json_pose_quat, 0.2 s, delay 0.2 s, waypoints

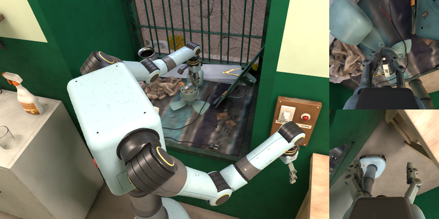R 516 -241 248, 0 0 -100, 0 -100 0, 104. L 537 492 136, 1 0 -100, 12 -99 0, 10. Camera -49 -677 1342, 21 65 -73, 90 -43 -12
{"right": {"position": [0.516, -0.241, 0.248], "rotation": [0.000, 1.000, 0.000, 0.000], "gripper": 0.104}, "left": {"position": [0.537, 0.492, 0.136], "rotation": [0.002, 0.998, 0.058, 0.005], "gripper": 0.010}}

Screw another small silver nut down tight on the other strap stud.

{"left": {"position": [0.535, 0.486, 0.135], "rotation": [-0.001, 0.954, -0.299, 0.004], "gripper": 0.009}}
